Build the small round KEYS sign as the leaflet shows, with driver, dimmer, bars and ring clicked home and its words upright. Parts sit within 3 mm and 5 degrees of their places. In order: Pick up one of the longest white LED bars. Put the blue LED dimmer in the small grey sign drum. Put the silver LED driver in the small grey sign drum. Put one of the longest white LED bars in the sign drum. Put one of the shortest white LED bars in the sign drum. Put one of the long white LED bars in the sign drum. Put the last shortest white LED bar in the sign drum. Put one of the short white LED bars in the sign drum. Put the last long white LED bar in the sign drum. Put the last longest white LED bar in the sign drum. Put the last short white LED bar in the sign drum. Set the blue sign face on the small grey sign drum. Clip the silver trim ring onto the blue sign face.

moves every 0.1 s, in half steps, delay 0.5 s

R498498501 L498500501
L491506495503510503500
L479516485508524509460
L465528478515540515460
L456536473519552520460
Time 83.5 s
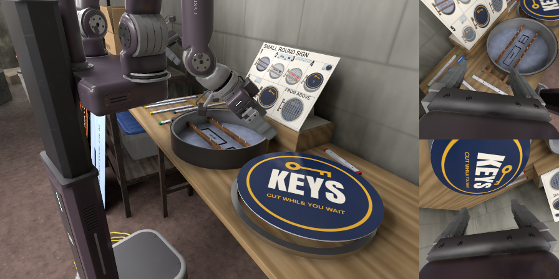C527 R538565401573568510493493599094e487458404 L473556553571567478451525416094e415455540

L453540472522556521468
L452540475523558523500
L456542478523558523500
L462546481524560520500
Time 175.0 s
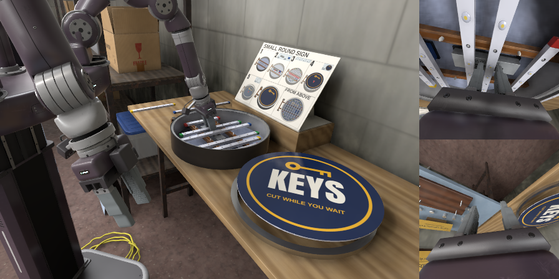C527 R470581340537592491526500597050e415470363 L503620509527595516450499587027e461501492

L473488600501500497500
L472502608503500497500
L470502608
L470502608503498497500
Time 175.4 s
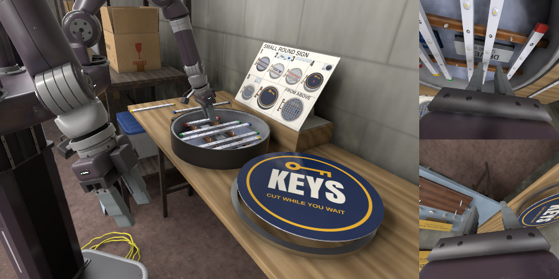C527 R471581339537593491525499597050e415470363 L502608514529594517450500587028e459492493

L470502608505498496500
L469504606505500496500e475524558
L469506606503500497500
L472510608503500497500
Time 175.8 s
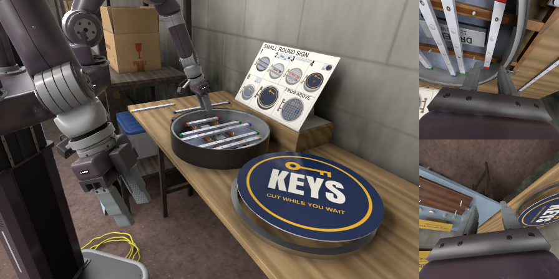C527 R470581340537592491525500597050e415470363 L497605534531594517451500587040e452490504

L473512605503500497500
L472516603505500496500
L471518601505498496500
L476516586503498497500
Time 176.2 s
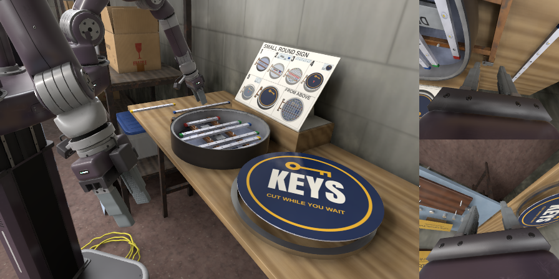C527 R470581340537593491525499597050e415470362 L491607557533592519450500587040e445495517

L481512567
L490504537
L497500512
hold
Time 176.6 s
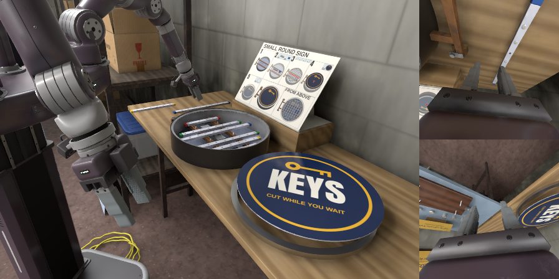C527 R470581340537592491525500597050e415470362 L486610579536591520451500587040e441502530

L498498496502500499500
hold
hold
L520516511
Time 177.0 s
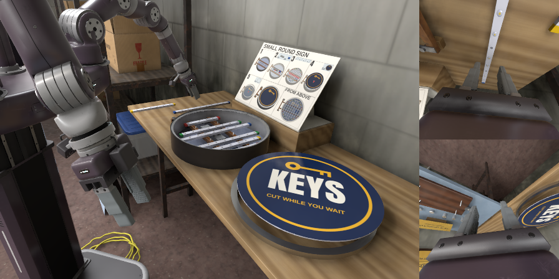C527 R470581340537592491525500597050e415470362 L483613591536591520450500587040e437510537

L539536520
L542550521
L536550517
L524544511
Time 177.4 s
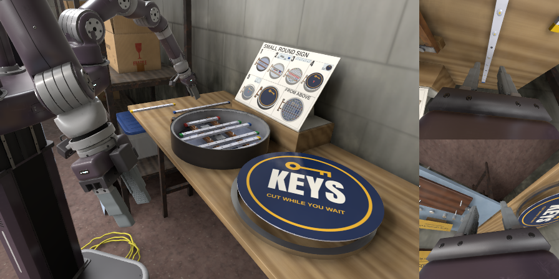C527 R470581340537592491525500597050e415470362 L483613591537591521450500587040e437510537

L510534504
L503522501
L500512500
hold
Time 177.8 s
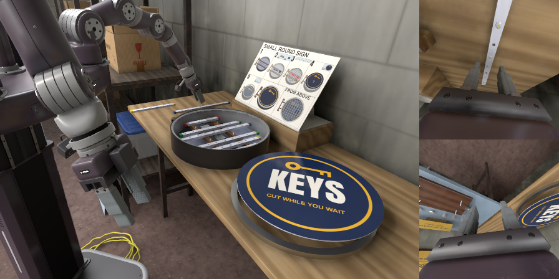C527 R470581340537592491525500597050e415470362 L490621595536591521450500587040e441520538

L497500499
hold
L497498499499500498460
hold
